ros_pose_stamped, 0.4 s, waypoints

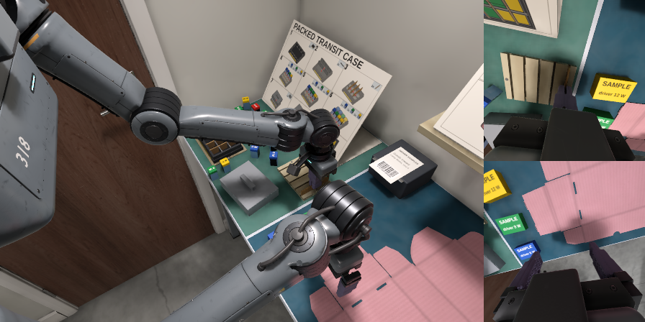R 414 -168 134, 0 0 -100, 0 -100 0, 94. L 537 79 36, 0 0 -100, 11 -99 0, 2. Base. Camera 239 -351 739, 15 64 -75, 92 -37 -13
right_pose: {position: {x: 0.4141, y: -0.1681, z: 0.1339}, orientation: {x: 1.000, y: 0.000, z: 0.000, w: 0.000}}
right_gripper: {position: 0.0940}
left_pose: {position: {x: 0.5373, y: 0.0786, z: 0.0358}, orientation: {x: -0.998, y: -0.056, z: 0.002, w: 0.000}}
left_gripper: {position: 0.0019}
base: {forward: 0.0000, left: 0.0000, turn_left: 0.000}

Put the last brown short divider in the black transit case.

left_pose: {position: {x: 0.5362, y: 0.0813, z: 0.0810}, orientation: {x: -0.998, y: -0.055, z: 0.002, w: 0.000}}
left_gripper: {position: 0.0000}
base: {forward: 0.0000, left: -0.0002, turn_left: 0.000}
